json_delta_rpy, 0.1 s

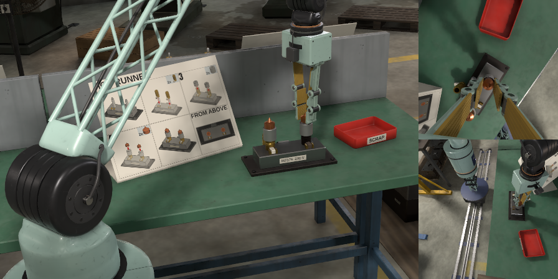R 585 -674 999, 1 1 -100, -93 -37 -1, 29. Camera -969 -83 1691, 89 -17 -42, -22 -97 -7

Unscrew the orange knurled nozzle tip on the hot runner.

{"arm": {"position": {"x": 0.1, "y": 0.1, "z": 0.0}, "rotation": {"roll": 0.1, "pitch": 0.2, "yaw": 0.4}, "grip": 0.25}}
